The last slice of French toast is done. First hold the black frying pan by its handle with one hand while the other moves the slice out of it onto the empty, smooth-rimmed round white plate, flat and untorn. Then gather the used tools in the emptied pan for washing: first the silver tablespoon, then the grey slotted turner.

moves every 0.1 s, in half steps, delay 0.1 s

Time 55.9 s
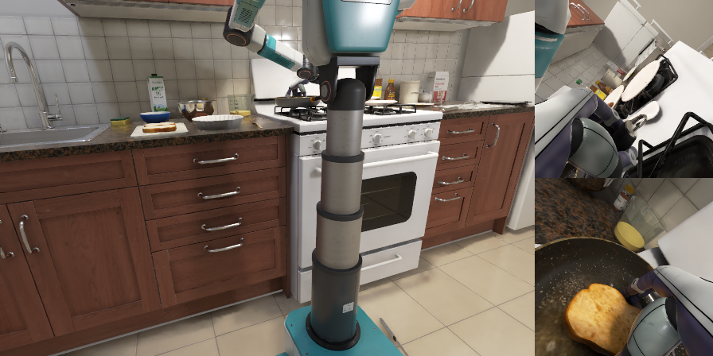C519 R538524631500600500412500547079t515500622i524593622m506595623r491531579l481532570e589466548 L574517581526590535425541449006t515463621i521440622m504444621r488432619l472439608e478453515

Rt500511500i500491501m500489500
Rt500510500m500489500 Ll501503499
Ri500495500m500495500
Rt500507500m500495500
Lt500490497l502501500
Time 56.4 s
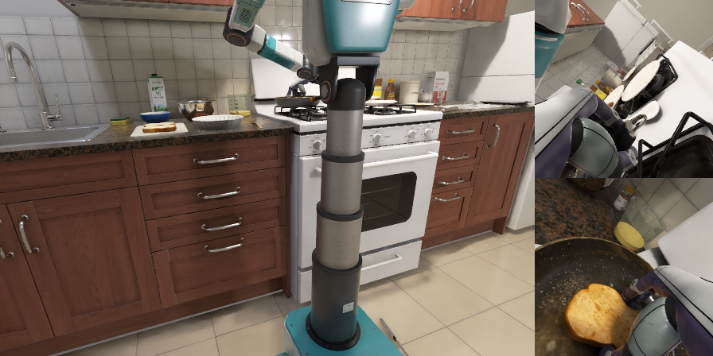C519 R538524631500600500412500547056t515511622i524583623m506582623r491531579l481532570e589466548 L574517581526590535425541449006t515463621i521440622m504444621r488432619l472439607e478453515

Rt500501500i500496500
Rt500502500
Rt500503500
Rt500502500i500499500m500497500r500500499 L500496498
R500500500t500504499i500498500m500496499r500499497l501500498 Lt500492498i500501500l501503500
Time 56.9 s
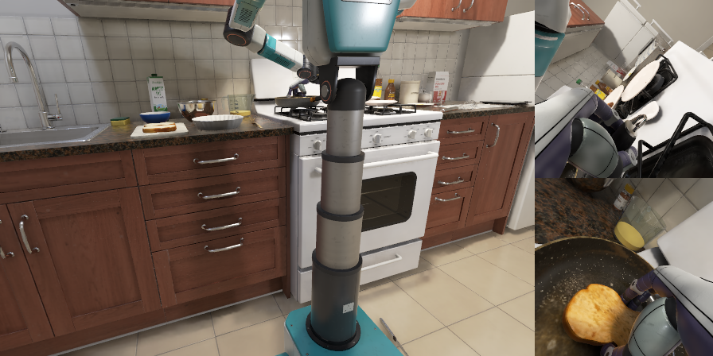C519 R538524631500600500412500547051t515513622i524580623m506579623r491531578l481532570e589466547 L574517581526590535425541449006t515463621i521440622m504444621r488432619l472438608e479453515

R498500500t500505499m500496499r501499496l502499496 L498498500t500494498i500499500m500503499l500502500
Ri500497500m500496499r501499496 Lt500493498i500501500l500503500
Rr500499496l501499497 Lt500491497i500503500l501505499
Rt500504500r500499496l501500498 Lt500489496i500504499m500504498
Ri500498500l501500498 Lt500488496i500505499
